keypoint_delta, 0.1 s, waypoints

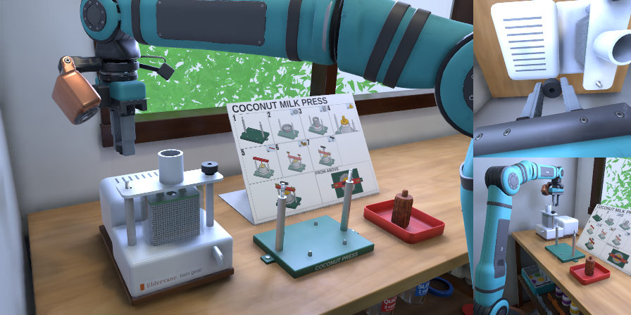R -202 211 676, -1 100 1, 63 1 -78, 30. Camera 1265, 1 32 95, 100 -2 0

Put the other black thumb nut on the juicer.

R517503443513501458490501542
